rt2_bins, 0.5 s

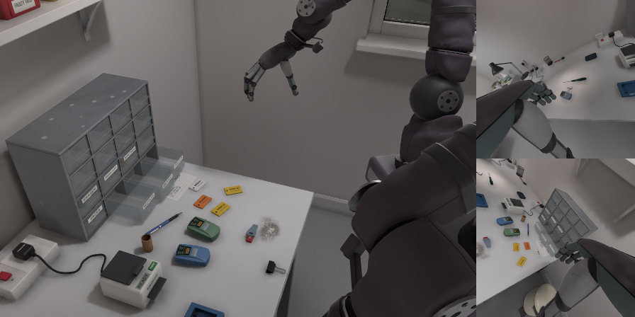R 377 -470 1037, 0 0 -100, 100 0 0, 114, tips 15 -24 137, 21 109 141, 4 109 141, -13 110 136, -28 111 118. L 581 356 1082, 0 0 -100, -100 0 0, 114, tips 15 24 137, 21 -109 141, 4 -109 141, -13 -110 136, -28 -111 118. Camera 682 563 1605, -15 -79 -60, -98 19 0

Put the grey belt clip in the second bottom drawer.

0 128 128 128 128 128 128 0 128 128 128 128 128 128 128 128 128 128 128 128 128 128 128 128 128 132 128 128 128 0 128 128 128 128 128 128 128 128 128 128 128 128 128 128 128
